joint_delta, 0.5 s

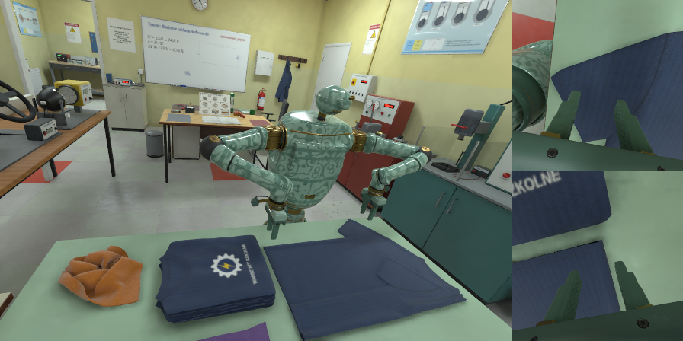R joints 101 68 -111 129 -128 89 128, 375 -289 872, 0 0 -100, -100 2 0, 43. L joints 101 61 -114 142 -135 90 146, 314 231 870, 0 1 -100, 100 -1 0, 43. Torso joints 290. Base. Camera 1032 -621 1459, -86 30 -41, 28 95 13

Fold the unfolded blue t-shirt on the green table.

R437480483471462437537500 L419477473500408468565500 B500500500
